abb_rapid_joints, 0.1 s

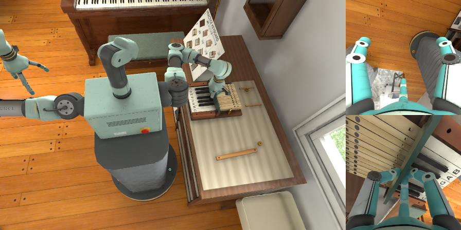R joints 72 6 94 133 65 122 -84, 203 -501 95, 0 -6 -100, 9 99 -6, 4, tips 0 -15 145, 7 5 143, -3 5 145. L joints 130 89 -100 123 -136 151 -76, 289 455 300, 0 0 -100, 64 -77 0, 142, tips 0 82 147, 71 -41 147, -71 -41 147. Torso joints 334. Base. Camera -415 -82 1082, 46 -13 -88, -18 -98 5
T_ROB_R: MoveAbsJ [72.4,5.7,93.5,132.9,64.6,122.2,-84.3], vmax, fine, tool0;
T_ROB_R: g_MoveTo 3.5;
T_ROB_R: Set_thumb [0.0,-14.6,145.1];
T_ROB_R: Set_index [6.9,5.3,143.0];
T_ROB_R: Set_middle [-2.6,5.4,144.5];
T_ROB_L: MoveAbsJ [129.8,89.4,-100.3,122.8,-135.6,151.4,-75.8], vmax, fine, tool0;
T_ROB_L: g_MoveTo 142.1;
T_ROB_L: Set_thumb [0.0,82.0,146.6];
T_ROB_L: Set_index [71.1,-41.0,146.5];
T_ROB_L: Set_middle [-71.1,-41.0,146.5];
Set_torso [334.4];
Set_base [0.0,0.0,0.0];

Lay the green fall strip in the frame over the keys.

T_ROB_R: MoveAbsJ [72.2,5.8,93.7,132.7,64.9,122.3,-84.2], vmax, fine, tool0;
T_ROB_R: g_MoveTo 21.7;
T_ROB_R: Set_thumb [0.0,10.3,130.3];
T_ROB_R: Set_index [-18.0,-10.5,121.9];
T_ROB_R: Set_middle [22.5,-13.5,119.4];
Set_base [-0.1,0.0,0.0];
